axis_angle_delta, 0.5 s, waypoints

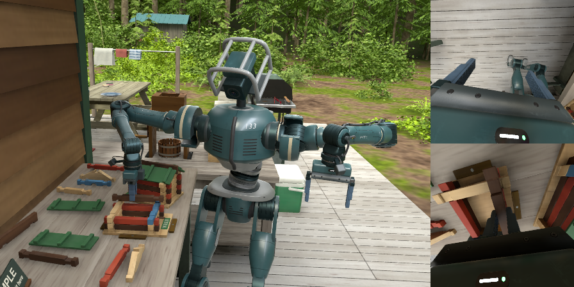R 273 -361 94, 0 0 -100, -97 -25 0, 18. L 362 357 238, 0 0 -100, 0 -100 0, 110. Base. Camera 1470 300 722, -92 -26 -29, -28 96 4

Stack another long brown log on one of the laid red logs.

right position: -0.1 0.0 -1.5; rotation: 0.47 0.44 0.77 0.1; gripper: 0.0
left position: 0.0 0.0 0.0
base: 0.0 0.0 0.0
